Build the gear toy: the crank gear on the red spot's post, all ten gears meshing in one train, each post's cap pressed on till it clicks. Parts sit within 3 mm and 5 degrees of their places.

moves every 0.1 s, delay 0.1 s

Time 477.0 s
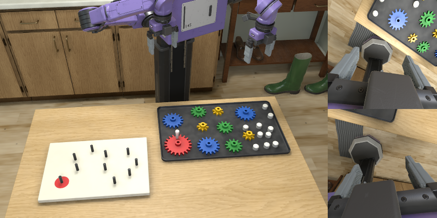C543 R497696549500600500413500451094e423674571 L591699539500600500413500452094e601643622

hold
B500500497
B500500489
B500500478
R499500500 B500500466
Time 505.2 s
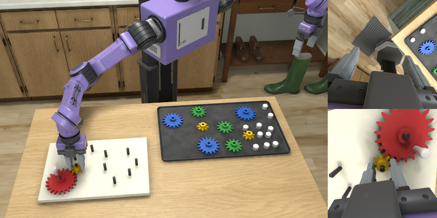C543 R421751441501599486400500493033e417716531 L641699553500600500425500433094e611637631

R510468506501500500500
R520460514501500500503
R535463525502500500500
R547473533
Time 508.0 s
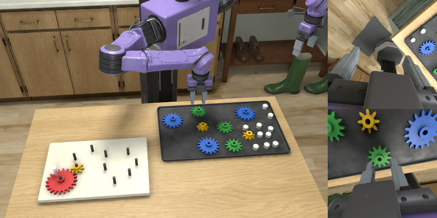C543 R535746521499600499400499493036e456675499 L641699553500600500425500433094e611637631

R502516502
R500508501501500499500
hold
hold
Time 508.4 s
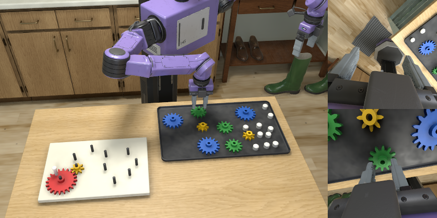C543 R536750522500600500400500494036e457677498 L641699553500600500425500433094e611637631

hold
R500506500
R500513500
R499518500
R499517500
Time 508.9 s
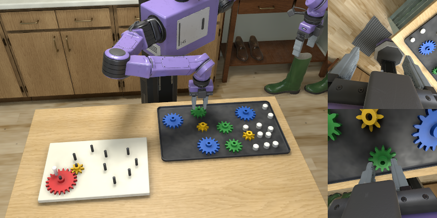C543 R536752522500600500400500494036e458678498 L641699553500600500425500433094e611637631

R500511499
R500506500
R500502500
R500500500500500500464
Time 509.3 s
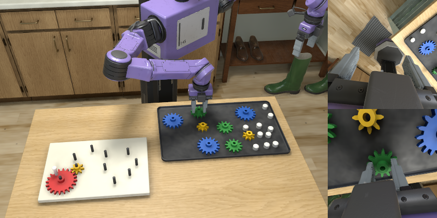C543 R536756521500600500400500493036e458679497 L641699553500600500425500433094e611637631

R500500500
hold
hold
R500498500
R500492500
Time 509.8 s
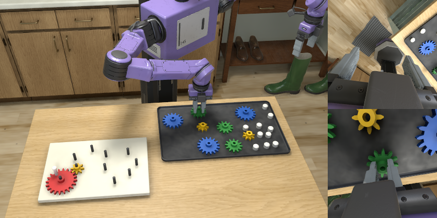C543 R536756521500600500400500493022e458679497 L641699553500600500425500433094e611637631

R499482500
R497467498e490491505
R491454495e481490508
R479449489500501500500e467494513
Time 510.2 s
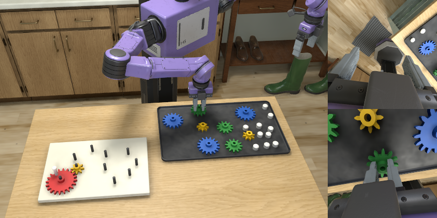C543 R535749521500600500400500494022e455676499 L641699553500600500425500433094e611637631

R465453481e453503518
R452467474e442517524
R443481468500501501500
R438493466
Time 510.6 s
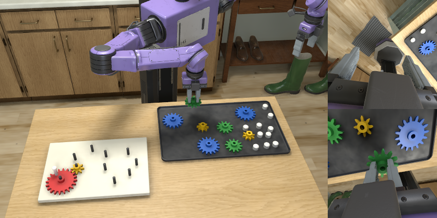C543 R524735515501600500400501494022e437680506 L641699553500600500425500433094e611637631

R437498465500502502500
R437500465
R437501466500502501500
R436501465
